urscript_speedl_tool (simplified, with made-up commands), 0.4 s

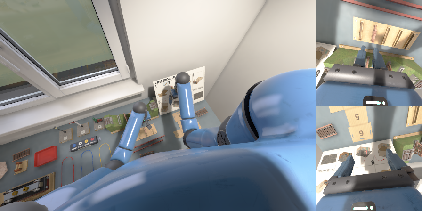R 133 726 447, 0 100 0, -93 0 -36, 94. L -99 808 309, 0 100 0, -93 0 -38, 24. Base. Camera 919, 0 87 49, 100 0 0

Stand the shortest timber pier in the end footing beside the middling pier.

right: speedl(in_tool([0.000, 0.000, 0.000, 0.00, 0.00, 0.00]), a=5)
right: rq_move(0)
left: speedl(in_tool([0.065, 0.026, 0.073, 0.00, 0.01, 0.03]), a=5)
left: rq_move(191)
set_base([0.000, 0.000, 0.000])
